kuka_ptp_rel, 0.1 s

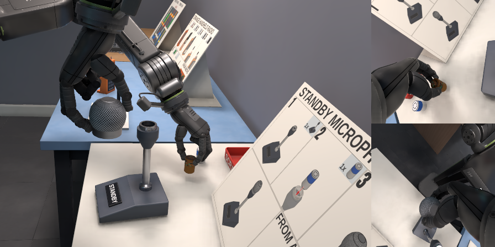R joints 153 29 -136 110 147 -81 -137, 407 -148 253, 44 4 -90, -89 -9 -44, 45, tips 12 10 104, 19 69 105, 5 68 106, -8 36 47, -18 35 42. L joints 108 32 -124 97 75 -35 46, 580 82 55, -1 0 -100, -86 51 1, 17, tips 12 -25 104, 20 -54 105, 5 -54 105, -9 -35 47, -18 -35 43. Torso joints 621. Base. Camera 427 -625 448, 17 90 -40, 98 -15 8

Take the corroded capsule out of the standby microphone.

R: GRIP(30.0)
L: PTP_REL {A1 -0.57, A2 -0.12, A3 0.05, A4 -0.16, A5 -0.70, A6 0.14, A7 0.43}
L: GRIP(1.9)
